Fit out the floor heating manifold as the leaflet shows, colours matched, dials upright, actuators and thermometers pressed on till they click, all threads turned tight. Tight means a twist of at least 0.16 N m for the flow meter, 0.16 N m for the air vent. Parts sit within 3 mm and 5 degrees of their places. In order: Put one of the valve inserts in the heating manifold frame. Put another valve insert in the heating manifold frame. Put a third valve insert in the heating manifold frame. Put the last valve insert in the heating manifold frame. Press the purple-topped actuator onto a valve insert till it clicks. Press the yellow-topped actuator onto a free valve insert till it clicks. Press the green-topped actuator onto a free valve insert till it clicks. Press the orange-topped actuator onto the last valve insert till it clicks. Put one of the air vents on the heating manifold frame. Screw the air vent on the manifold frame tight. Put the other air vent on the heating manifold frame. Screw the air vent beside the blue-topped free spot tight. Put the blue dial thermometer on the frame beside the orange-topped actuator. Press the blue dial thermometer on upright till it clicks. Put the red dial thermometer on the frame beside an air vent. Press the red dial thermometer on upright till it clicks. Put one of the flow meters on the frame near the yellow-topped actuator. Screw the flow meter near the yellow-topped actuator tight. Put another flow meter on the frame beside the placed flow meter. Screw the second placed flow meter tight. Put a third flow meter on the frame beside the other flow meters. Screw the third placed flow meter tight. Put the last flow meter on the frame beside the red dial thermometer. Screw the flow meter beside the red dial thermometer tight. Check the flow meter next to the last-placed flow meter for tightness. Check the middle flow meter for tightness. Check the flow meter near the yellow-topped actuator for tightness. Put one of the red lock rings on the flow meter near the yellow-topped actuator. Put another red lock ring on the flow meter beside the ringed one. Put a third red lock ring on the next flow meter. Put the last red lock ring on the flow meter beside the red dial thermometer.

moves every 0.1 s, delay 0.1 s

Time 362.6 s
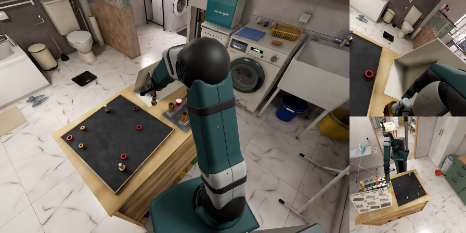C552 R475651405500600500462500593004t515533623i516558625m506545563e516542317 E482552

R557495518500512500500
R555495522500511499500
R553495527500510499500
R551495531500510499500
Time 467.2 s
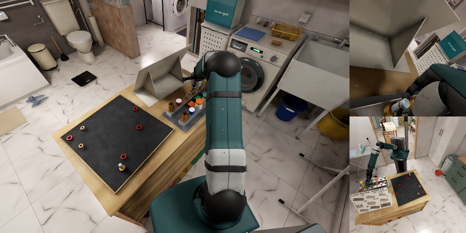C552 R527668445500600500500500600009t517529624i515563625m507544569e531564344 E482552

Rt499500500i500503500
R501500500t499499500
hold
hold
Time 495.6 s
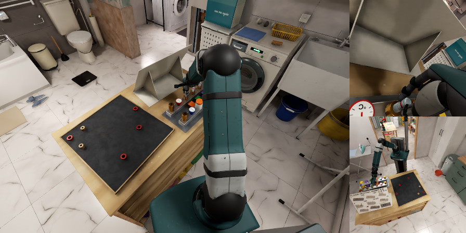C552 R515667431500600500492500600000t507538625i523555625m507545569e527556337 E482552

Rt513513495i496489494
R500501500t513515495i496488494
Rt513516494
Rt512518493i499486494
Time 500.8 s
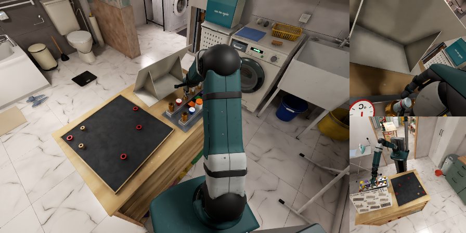C552 R515668431500600500492500600006t507533625i525562625m507545569e527556337 E482552

Rt500510499i500491498
Rt509514498i495487496
Rt513516497i494484495
Rt514510498i496490497
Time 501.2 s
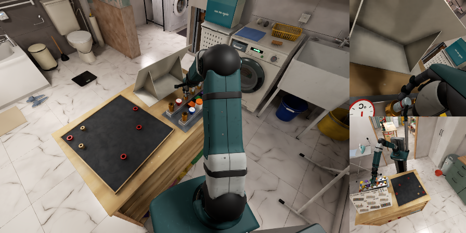C552 R515668431500600500492500600000t506539625i525554625m507545569e527556337 E482552

Rt514510497i496490496
Rt514511496
Rt513513496i496489495
Rt513515495
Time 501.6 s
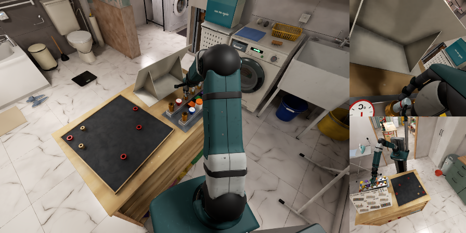C552 R515668431500600500492500600000t508536625i522556625m507545569e527556337 E482552

Rt512516494i496487494
Rt512517494
Rt511518493
hold
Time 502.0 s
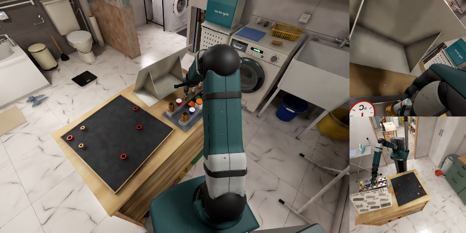C552 R515668431500600500492500600002t513535625i517559625m507545569e527556337 E482552

Rt504499499i499502500
Rt502496500i498505500
Rt501496500i499505500
Rt496497500i502503500
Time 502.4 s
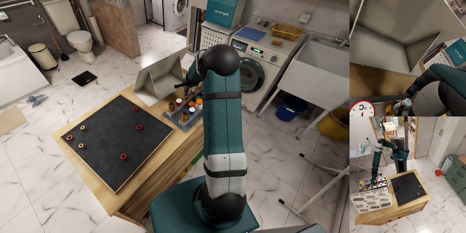C552 R515668431500600500492500600007t516532624i515563625m507545569e527556337 E482552

Rt491500500i508500500
Rt488504500i511496500
Rt489506500i510495500
Rt497508499i504492499
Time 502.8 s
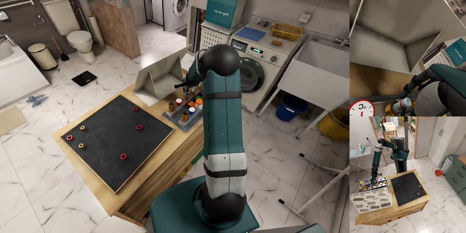C552 R515668431500600500492500600004t505534625i526561626m507545569e527556337 E482552

Rt506512498i497488497
Rt512516497i493484495
Rt514511498i494489496
Ri496490496
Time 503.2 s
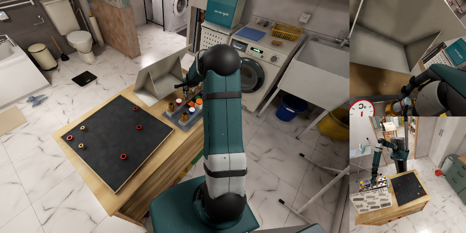C552 R515668431500600500492500600000t506538625i523555625m507545569e527556337 E482552

Rt514511497i497490496
Rt514513496i497490495
Rt514514495i497488494
Rt513516494i497487494
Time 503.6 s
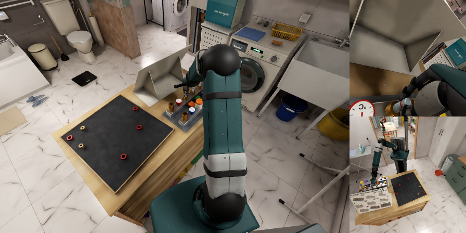C552 R515668431500600500492500600000t509536625i521557625m507545569e527556337 E482552

hold
Rt510518493i498485494
hold
Rt504500499i497502500
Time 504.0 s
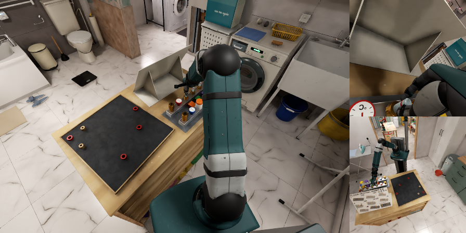C552 R515668431500600500492500600002t514535625i517559625m507545569e527556337 E482552

Rt503497500i499504500
Rt501496500i499505500
Rt498497500i501503500
Rt493499500i506501500
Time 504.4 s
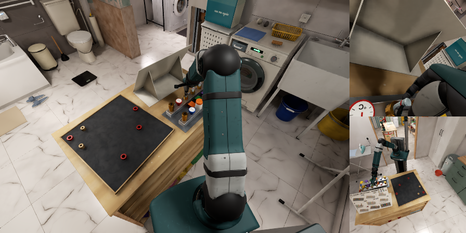C552 R515668431500600500492500600007t517532625i516563625m507545569e527556337 E482552

R500501500t488503500i510498500
Rt487505500i511495500
R500500500t493507499i506493499
Rt503511499i500490498
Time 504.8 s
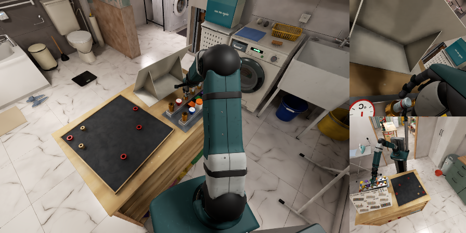C552 R515668431500600500492500600000t503536624i527558625m507545569e527557337 E482552

Rt511515497i495486495
Rt513515497i494485495
Rt514510498i495490497
Ri495490496
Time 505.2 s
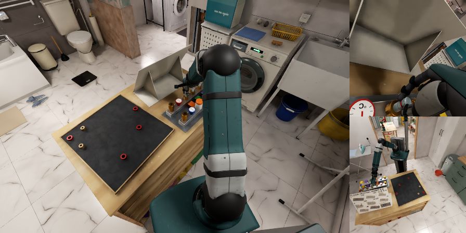C552 R515668431500600500492500600000t506539625i524554625m507545569e527556337 E482552

Rt513511496
Rt512514495
Rt511516494i497488494
Rt511517494
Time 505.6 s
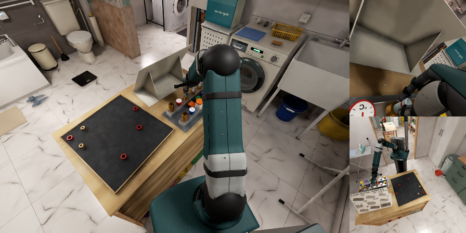C552 R515668431500600500491500600001t512535625i520557625m507545569e527556337 E482552

Rt510518493i497486494
hold
hold
Rt499497499i499503500
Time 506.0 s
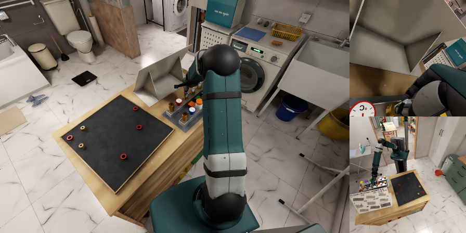C552 R515668431500600500491500600000t521538624i516558625m507545569e527557337 E482552

Rt495492500i499506500
hold
Rt492495501i504503500
Rt489501500i509499500
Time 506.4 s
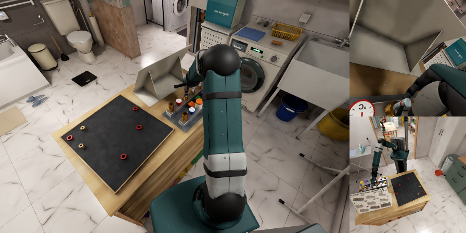C552 R515668431500600500492500600008t516531624i516564625m507545569e526556337 E482552

Rt487505500i512496500
Rt490507500i508494500
Rt499509500i502492499
Rt508513499i496487497
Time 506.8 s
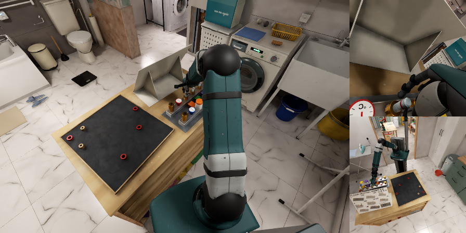C552 R515668431500600500492500600000t504538624i526556625m507545569e527556337 E482552

Rt513515497i494484495
Rt514510498i495490496
Rt514510497
Rt514511497
